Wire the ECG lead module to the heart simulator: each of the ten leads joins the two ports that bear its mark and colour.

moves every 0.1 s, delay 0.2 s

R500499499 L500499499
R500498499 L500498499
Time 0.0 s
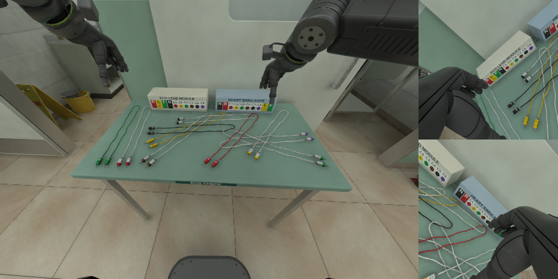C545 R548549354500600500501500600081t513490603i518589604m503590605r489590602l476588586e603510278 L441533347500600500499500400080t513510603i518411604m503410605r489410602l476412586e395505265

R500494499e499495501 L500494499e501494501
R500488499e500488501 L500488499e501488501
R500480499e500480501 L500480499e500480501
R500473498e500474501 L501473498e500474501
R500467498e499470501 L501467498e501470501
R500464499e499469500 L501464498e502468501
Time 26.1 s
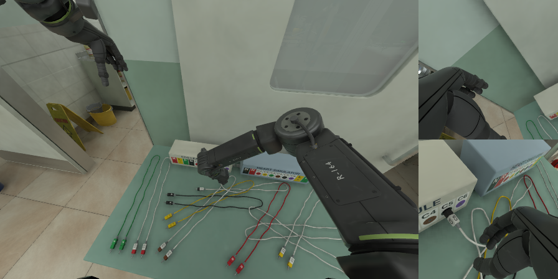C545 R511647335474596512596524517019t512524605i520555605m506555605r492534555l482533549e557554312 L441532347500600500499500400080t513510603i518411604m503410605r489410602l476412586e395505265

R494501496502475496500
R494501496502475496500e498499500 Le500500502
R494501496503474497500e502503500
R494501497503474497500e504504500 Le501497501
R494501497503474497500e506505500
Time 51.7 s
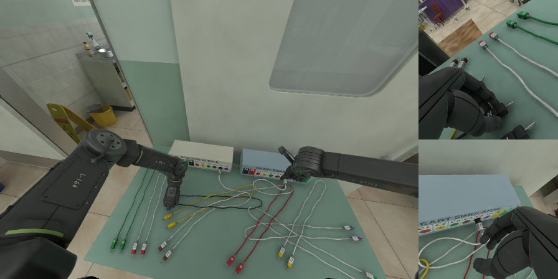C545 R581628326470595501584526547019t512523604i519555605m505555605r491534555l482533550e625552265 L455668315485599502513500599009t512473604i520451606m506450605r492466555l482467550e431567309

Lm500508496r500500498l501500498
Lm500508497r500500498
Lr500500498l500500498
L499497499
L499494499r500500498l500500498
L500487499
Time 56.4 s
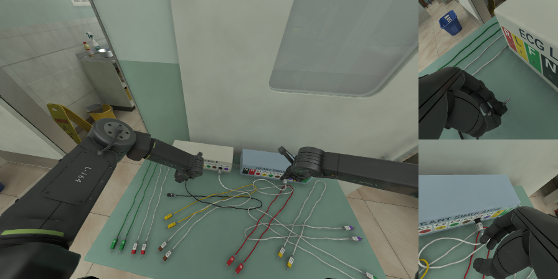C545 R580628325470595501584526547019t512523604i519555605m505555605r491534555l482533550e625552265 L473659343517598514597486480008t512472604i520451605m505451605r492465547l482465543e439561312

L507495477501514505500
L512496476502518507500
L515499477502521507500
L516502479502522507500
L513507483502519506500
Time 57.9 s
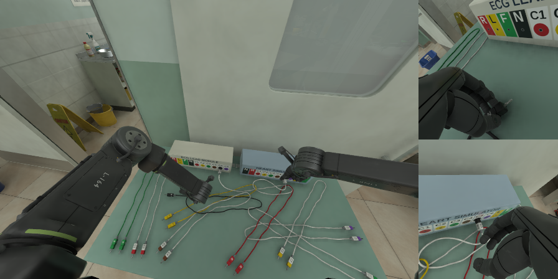C545 R580628326470595501584526547019t512523604i519555605m505555605r491534555l482533550e625552265 L480667330508599513584500446008t512472604i520451605m505451604r491464547l482465543e448567311

hold
Lt501487496i499507498m500505498
Lt500496499i500502500m500502500
Lt500501500i500499500m500499500
Lt500501500i500499500m500499500
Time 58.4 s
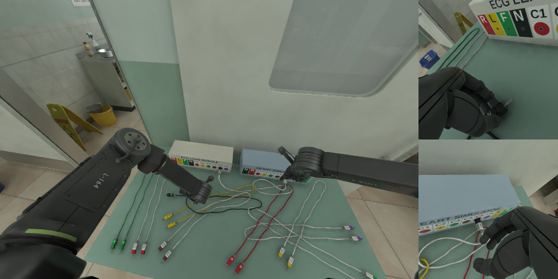C545 R580628326470595501584526547019t512523604i519555605m505555605r491534555l482533550e625552265 L479667330508599513584500446008t512472604i520451606m505451604r491464547l482465543e447568311

Lt500502500i500498500m500498500
Lt500502500i500498500m500498500
Lt500504500i500494500m500495500r500501501l500500501
hold
Lm500496501r500502505l500501503
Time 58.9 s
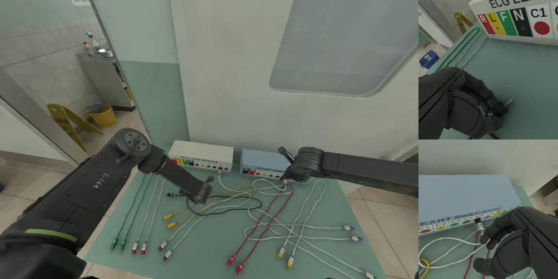C545 R580628326470595501584526547019t512523604i519555605m505555605r491534555l482533550e625552265 L480667330508599513584500446014t512475604i520448606m505449605r491464547l482465543e447568311

Lr500501504l501503504
Ll501502505
Lm500499500r500499503l500500503
Lr500499503l500500502
hold
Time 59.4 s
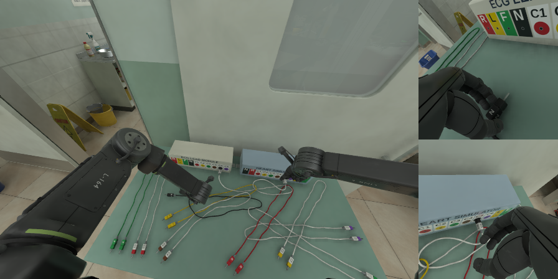C545 R580628326470595501584526547019t512523604i519555605m505555605r491534555l482533550e625552265 L480667330509599513584500446021t512478604i520443606m505444605r491466552l482468547e447568311

Ll501500501
L499496499r500501501l501500501
L498490498
L494481491l500500501
L489474484r500501501
L486474479
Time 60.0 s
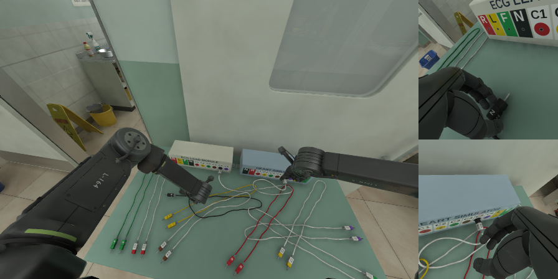C545 R580628326470595501584526547019t512523604i519555605m505555605r491534555l482533550e625552265 L479666330508599513584500446022t512478604i520443606m505443605r491466555l482467549e447568311

L486478478
L489486484
hold
L497497496500500500500
hold
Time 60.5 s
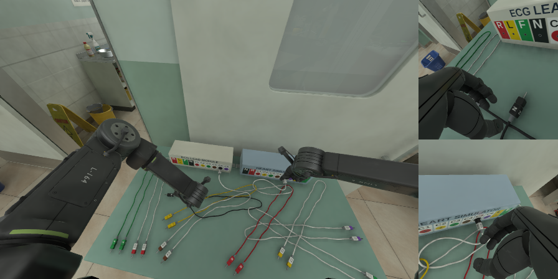C545 R581628326470595501584526547019t512523604i519555605m505555605r491534555l482533550e625552265 L475658323509599513584500446022t512478604i520443606m505443605r491467556l482467550e441561312

hold
hold
hold
hold
L500500500500497500500t500499500i500502499m500502500
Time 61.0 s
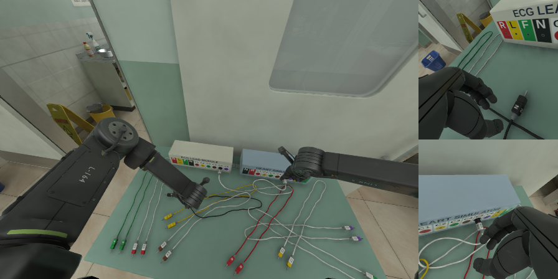C545 R580628326470595501584526547019t512523604i519555605m505555605r491534555l482533550e625552265 L475657323509599513584500446022t512478604i520443606m505443605r491467556l482467550e441561312

L500500501500494500500
L501501503500487500500m500501500e510501501
L502502505500482500500
L503503507499477500500e518502501
L504503508499475500500e518502501
L504503508499474500500e518504500
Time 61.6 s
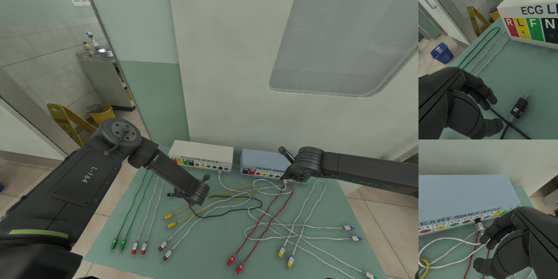C545 R581628326470595501584526547019t512523604i519555605m505555605r491534555l482533550e625552265 L475658324507599514590500457019t512477604i520445605m505445605r491467556l482467550e443561312

L504503509499474500500e518504500
L504505509499478500500
L503508509500484500500
L501511509500490500500
L500514508
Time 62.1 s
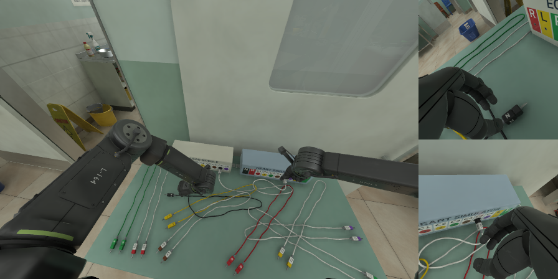C545 R580628326470595501584526547019t512523604i519555605m505555605r491534555l482533550e625552265 L477659327502599514599500489019t512477604i520445605m505445605r491467556l482467550e449562312

L499516507
L499518504
L499515502
L500511500
L500506499
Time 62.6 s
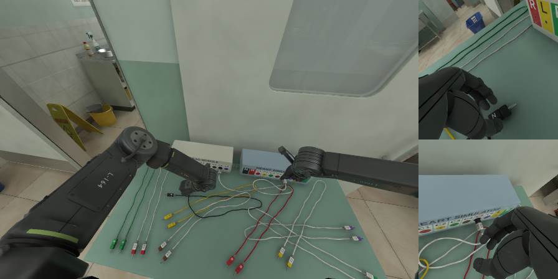C545 R580628325470595501584526547019t512523604i519555605m505555605r491534555l482533550e625552265 L477665330501599514600500495019t512477604i520445605m505445605r491467556l482467550e452567311

L499503499
hold
hold
hold
hold
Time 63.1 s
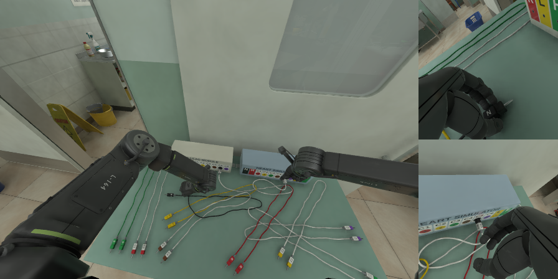C545 R580628326470595501584526547019t512523604i519555605m505555605r491534555l482533550e625552265 L477668331501599514600500495019t512477604i520445605m505445605r491467556l482467550e453570311

Lt500495500i500504500m500505500
hold
Lm500505500
Lt500495500i500504500m500505500
Lt501500500i500504500m500505500
Li500502500m500500499
Lt501492497i499501499m500503498r500500499
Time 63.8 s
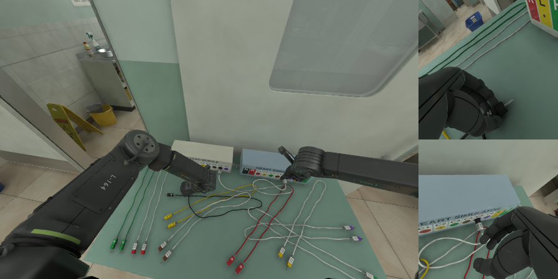C545 R580628326470595501584526547019t512523604i519555605m505555605r491534555l482533550e625552265 L477667331501599514600500495010t512473605i520450605m505450606r491467556l482467550e453570311

Lt501484494i499503498m500504497r500500498l500500498
Lt501480493i498506498m500508497r500500497l501500498
Li499508498
Lt501484494i499509497m499509496r500500498l501499498
Lr500500498
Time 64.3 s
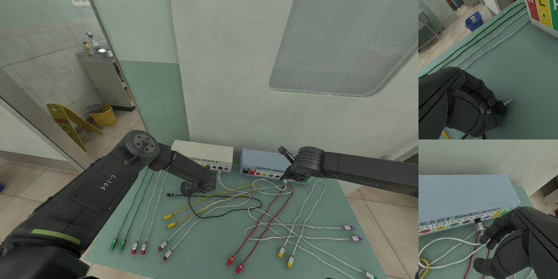C545 R580628325470595501584526547019t512523604i519555605m505555605r491534555l482533550e625552265 L477668331501599514600500495008t513470604i520449605m506450605r491467553l482467548e453570311

Lr500500498l500500498
hold
L499496499r500500498l500500498
L499491499
L499480498
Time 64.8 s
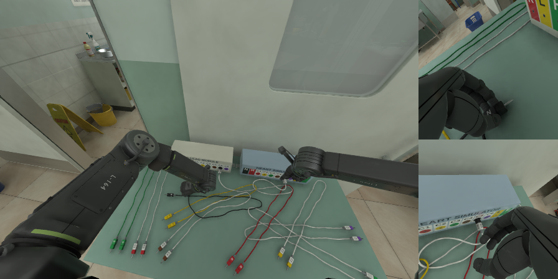C545 R580628326470595501584526547019t512523604i519555605m505555605r491534555l482533550e625552265 L477668331501599514600500495008t513471604i521450605m505450605r492467551l482467546e453570311

L497467498501502499500r500499498l500499498
L493461504501504496500
L487462514502508492500
L484476524501511490500
L484494532501511489500r500499499l500499499
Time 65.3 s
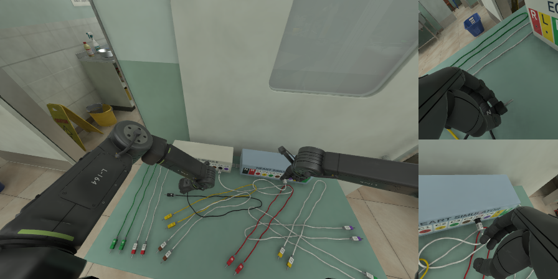C545 R580628325470595501584526547019t512523604i519555605m505555605r491534555l482533550e625552265 L476658331503599515600498493008t513471604i520450605m505450605r492466548l482466543e449563312

L488509532500509491500e478506497
L493515526e488517497
L497514516e494518497
Le498513498
hold
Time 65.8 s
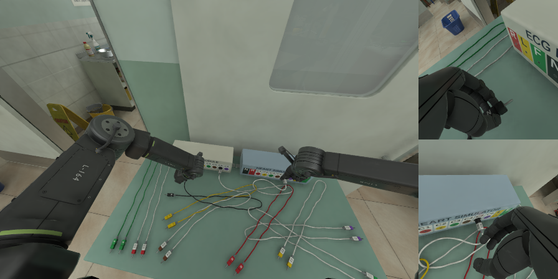C545 R581628325470595501584526547019t512523604i519555605m505555605r491534555l482533550e625552265 L473657342516598514597487481008t513471604i520450605m505450605r492465547l482465543e439559312

hold
L499500500
L499500500500501500500
hold
hold
hold
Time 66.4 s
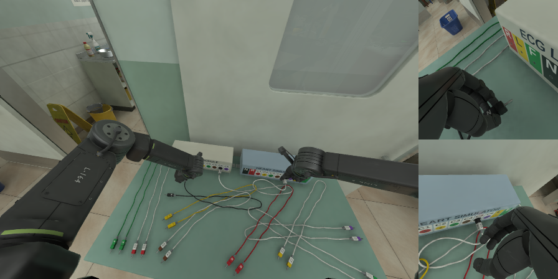C545 R581628325470595501584526547019t512523604i519555605m505555605r491534555l482533550e625552265 L473659343517598514597486481008t513471604i520450605m505450605r492465547l482465543e439562312

L500500503
L501500510
L504502520498501500500
L505503529498502501500
L506503532498502501500
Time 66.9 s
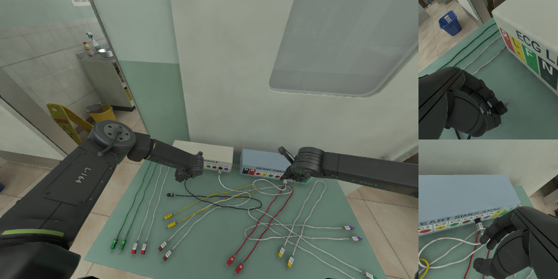C545 R581628325470595501584526547019t512523604i519555605m505555605r491534555l482533550e625552265 L473659345517598514597486480008t513471604i520450605m505450605r492465547l482465543e439562312

L506502531
L504501524499501500500
L503500518
L501499512
L501499508
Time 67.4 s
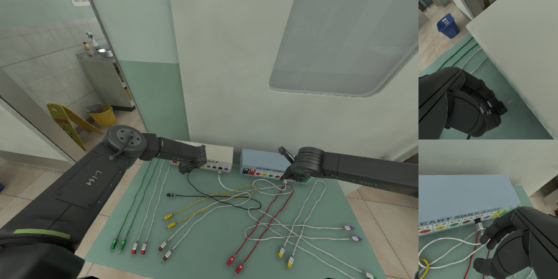C545 R580628325470595501584526547019t512523604i519555605m505555605r491534555l482533550e625552265 L475661356516598510597487479008t513471604i520450605m505450605r492465547l482465543e445566311

hold
hold
hold
hold
L500499501500498500500t502480492i497511495m500511494r500499500
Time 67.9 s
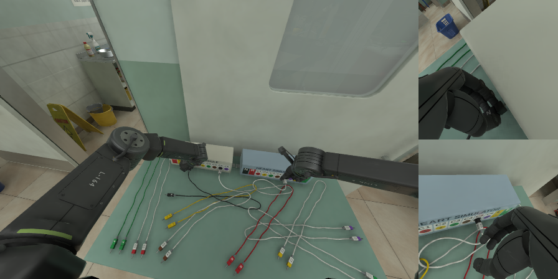C545 R581628326470595501584526547019t512523604i519555605m505555605r491534555l482533550e625552265 L476661359516598510597487479008t512471604i520450605m505450605r492465547l482465543e447567311

L500499501500497500500t505466482i496518491m499518490l501501501
L501499503500495500500t507458471i496524487m498522486
L501499504499494500500t508457470
L502499506499493500500m498523486l500499500
L502499506499494500500i497524487
L502500506499495500500i497524487
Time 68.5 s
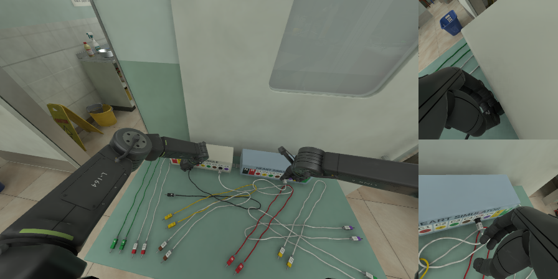C545 R581628326470595501584526547019t512523604i519555605m505555605r491534555l482533550e625552266 L476661360515598510598487484006t511470604i518451604m506451605r492464547l482466543e448568311

L501500507500496500500
L502499508
L502499509
hold
Lt510457469i497523488
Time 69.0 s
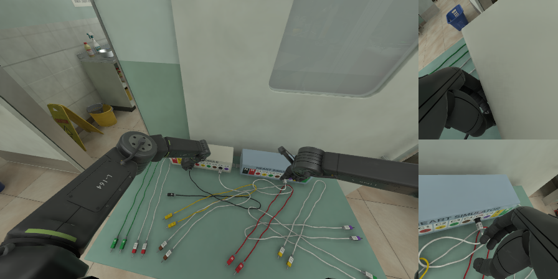C545 R581628326470595502584526547019t512523604i519555605m505555605r491534555l482533550e625552266 L477661362514599510599487490006t510470603i519451604m505451605r492464547l482465543e452571311

hold
hold
L501499502t508465480i498518492m499519489
L500500500t503487496i500506498m500507497
L499500498501502500500t500501500i499500500m500501500
L499500497501504499500t500502500i498499500m500499500
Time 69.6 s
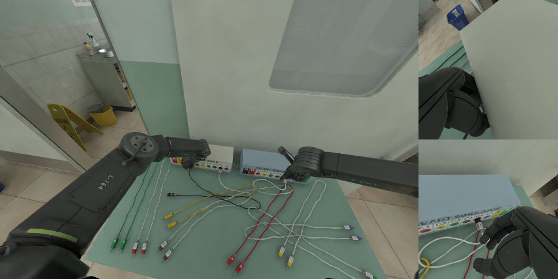C545 R581628326470595501584526547019t512523604i519555605m505555605r491534555l482533550e625552266 L477661363514598510599487490007t509469603i521450605m505449606r492464547l482465543e453571311

L499500497501505499500t500502500i499499500m500499500
L499499497501506499500t500502499i500498499m500499499
L498496496501505500500t501506500i500496500m500497500r500501501l500501501
L497491494501505500500t502505500i501494500m500496499r500501504l500500502
L495482485501504500500t503504501r500501503l500501503
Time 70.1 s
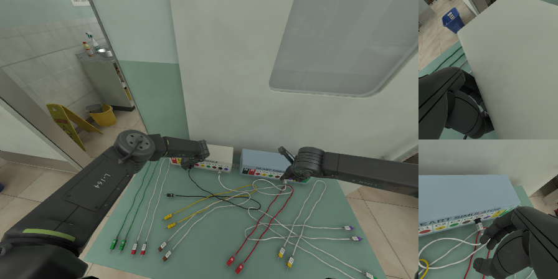C545 R581628325470595501584526547019t512523604i519555605m505555605r491534555l482533550e625552265 L476661362515598510598486485012t509472603i519447605m505447606r492464547l482465543e450570310

L493475475501504500500t502501501i501499500m500499500r500502503l501502505
L492469461501504500500i501502500m500501500r500501504
L491468452t501500500r500501504l500500502
L492473455r500499503l500500502
L494480464t501500500r500500502
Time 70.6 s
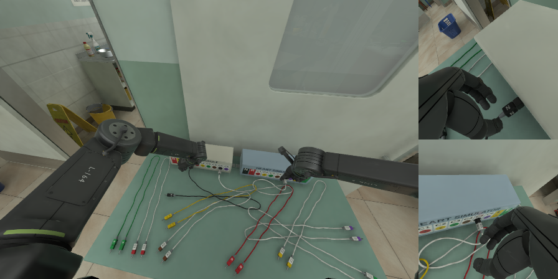C545 R580628325470595501584526547019t512523604i519555605m505555605r491534555l482533550e625552265 L474652352516598511597487479019t512477604i520444605m505445605r492466553l482467548e440559312

L496489478
hold
hold
hold
hold
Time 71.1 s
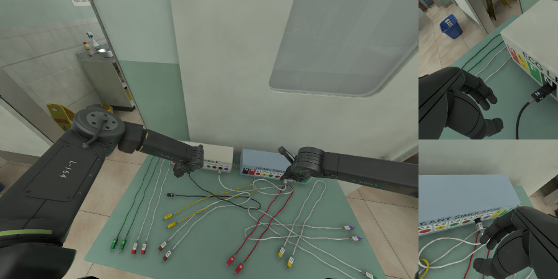C545 R581628326470595501584526547019t512523604i519555605m505555605r491534555l482533550e625552265 L473647344516598511597487478019t513477604i520445605m505445605r492466555l482467550e436554312

R494500498500498499500 L495497498
R488501497501496499500 L490495496500502499500
R475504494501491499500 L479491492500504498500
R461506492502485498500 L467487488499506497500e465482491
R447509490502480497500 L453482484499508496500e453476485
R438510488503476497500 L443478481499510496500
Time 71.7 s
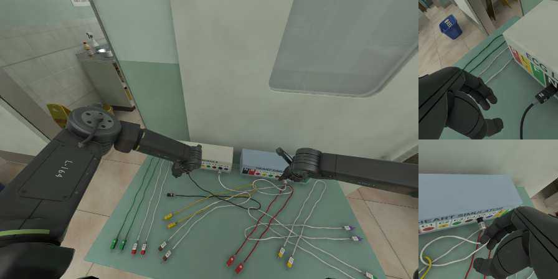C545 R576629325471596500582525552019t512523604i519555605m505555605r491534555l482533550e623552268 L470646342517598510596486476019t513477604i520445605m505445605r492466555l482467550e430551311

R433511487503475497500 L436475478499511495500
R432512486503474497500 L434474476498512495500e420483452
R432512487503474498500 L434474475498512495500e417496440
R433512487503474498500 L436475476498512495500e418505429
R432512487504474498500 L442477478499511496500e430513427
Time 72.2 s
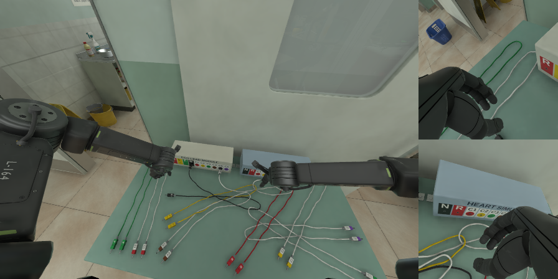C545 R556633321475597496565520573019t512523604i519555605m505555605r491534555l482533550e616555281 L450638336523597507592481465019t513477604i520445605m505445605r492466555l482467550e410543302

R431512486504473499500e450511541 L449480481499510496500e445515431
R431513486504473499500e443505541 L462485486e463516445
R432512486504473499500e440503538 L474489490500505499500
R433512486504473500500e439505532 L486494494
R434512487504473500500 L493497497500501500500
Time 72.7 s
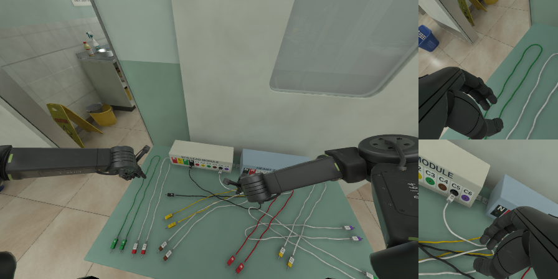C545 R530638317480598492536515592019t512523604i519555605m505555605r491534555l482533550e599560298 L429629329530595501584474453019t513477604i520445605m505445605r492466555l482467550e384546276

R434512487505474500500
R434512486505474500500
R434512486505474501500
R433512486504473501500e450518506
R432512486504473502500
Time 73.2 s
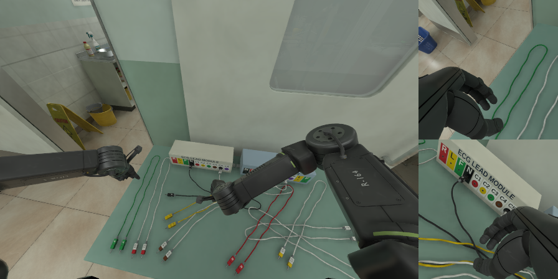C545 R504643312485598492502509600019t512523604i519555605m505555605r491534555l482533550e576563308 L426628327530595500583474451019t513477604i520445605m505445605r492466555l482467550e381547270

R433512486504473502500
R436514487504475502500e455520497
R441517487504477502500e459522494
R451521488503482502500e469527491
R462523490502487502500e478531488
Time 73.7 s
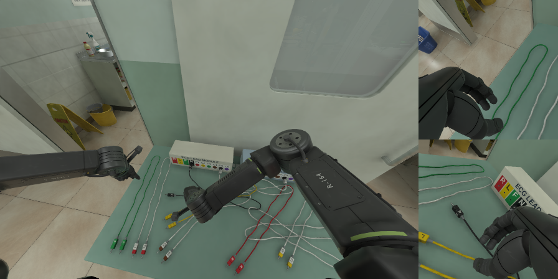C545 R478648307487599492467504594019t512523604i519555605m505555605r491534555l482533550e556569310 L426628327530595500583474451019t513477604i520445605m505445605r492466555l482467550e381547270

R476521493502492502500e488531488
R487518496e496527489
R495512497
hold
L501499499
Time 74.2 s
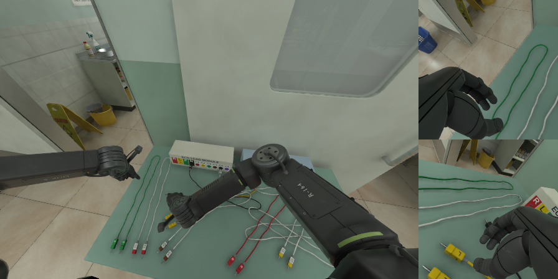C545 R464656304487599492450500587019t512523604i519555605m505555605r491534555l482533550e547580306 L426628327530595500583474451019t513477604i520445605m505445605r492466555l482467550e381547270

hold
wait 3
R502499500 L502498499
hold
hold
R502500499 L502499499
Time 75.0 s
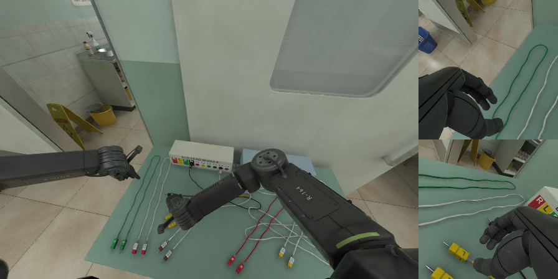C545 R463658303486599492450500587019t512523604i519555605m505555605r491534555l482533550e547582305 L426628327530595500583474451019t513477604i520445605m505445605r492466555l482467550e381547270

hold
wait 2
R498502497e498506497
R494505495500501500500e496513493
R489512492500502500500e492523487
R486518490500503499500e489529483
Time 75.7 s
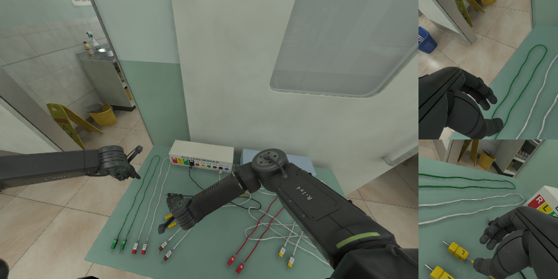C545 R463658304486599492450500587019t512523604i519555605m505555605r491534555l482533550e548583305 L426628327530595500583474451019t513477604i520445605m505445605r492466555l482467550e381547271

R487522491e487525484
R491521493e486515489
R496517496e488505495
R499512498e491500498
Re495499500
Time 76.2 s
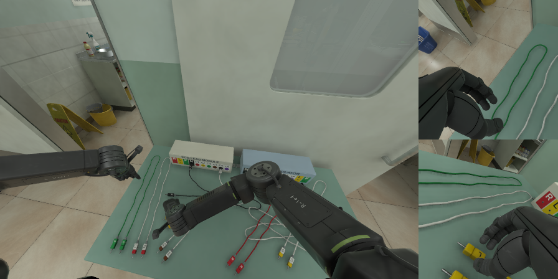C545 R459665301487599492452500588019t512523604i519555605m505555605r491534555l482533550e544591300 L426628327530595500583474451019t513477604i520445605m505445605r492466555l482467550e381547271

hold
hold
hold
Rt500503500i500499500m500498500
Rt500505500i500497500m500495500
hold
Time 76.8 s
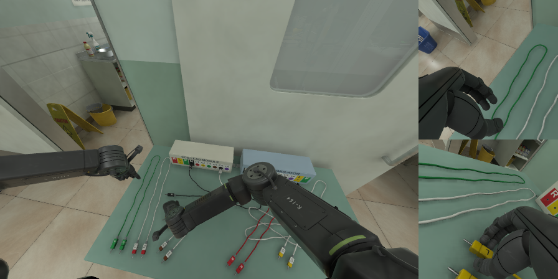C545 R458668301487599493453500588019t512523604i519555605m505555605r491534555l482533550e542591299 L426628327530595500583474451019t513477604i520445605m505445605r492466555l482467550e381547271

Rt500505500i500497500m500495500
Rt500505500i500497500m500495500
Rt500499500i500497501m501500500
Rt500499500m500501500
Rt501508497i500498499m500496498
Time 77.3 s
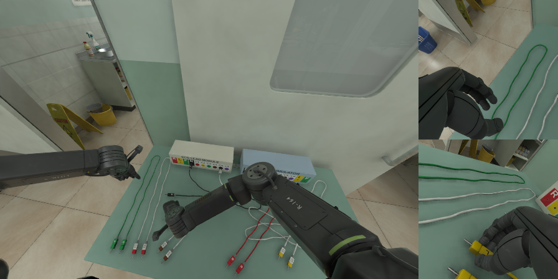C545 R458667301487599493453500588011t512528605i520551605m505550606r491534555l482533550e542591299 L426628327530595500583474451019t513477604i520445605m505445605r492466555l482467550e381547271

Rt502516495i499496498m499492497r500500497l501500498
Rt502521493i499494497m499490496
Rt502519493i499493497
Rt501517494i499492497r500500498l501500498
Rr500500498
